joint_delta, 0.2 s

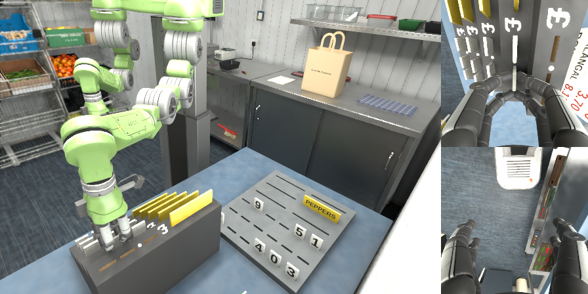R joints -33 -58 96 80 105 165 47, 315 -48 162, 0 0 -100, 0 100 0, 126, tips 18 -74 147, 18 74 147, -18 74 147, -18 -74 147. L joints 24 40 44 23 51 -135 -76, 617 436 191, 2 -1 -100, 21 98 0, 3, tips 18 9 147, 18 -10 147, -18 -6 146, -18 6 146. Torso joints 763. Base. Camera 814 840 678, -72 -46 -52, -56 83 4

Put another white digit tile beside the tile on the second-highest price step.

R500500500501500500500500 L500498502501500499501502t500501499i500498499m500499499r500501499
